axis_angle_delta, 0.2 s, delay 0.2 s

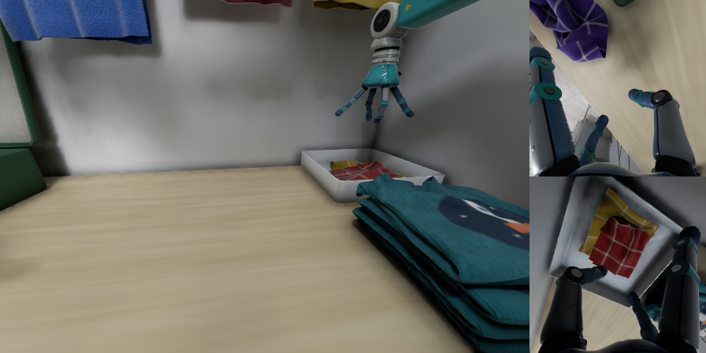R 533 -545 987, 0 0 -100, -84 54 0, 44, tips 0 -29 123, 93 0 111, 0 29 123, -94 0 110. L 443 291 971, 1 0 -100, 100 0 1, 44, tips 0 29 123, 96 0 108, 0 -28 123, -96 0 108. Base. Head -25 22. Camera 161 -39 1033, 84 -39 -38, -42 -91 0

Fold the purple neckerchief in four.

right position: 0.0 0.5 0.0; rotation: 0.03 0.02 1.00 3.4; gripper: 4.4; thumb: 0.0 0.0 0.0; index: 0.3 0.0 -0.3; middle: 0.0 0.0 0.0; ring: -0.2 0.0 -0.2
left position: 0.0 0.0 0.0; gripper: 4.4; index: 0.0 0.0 0.0; middle: 0.0 0.0 0.0; ring: 0.1 0.0 0.0
head: 0.1 0.0
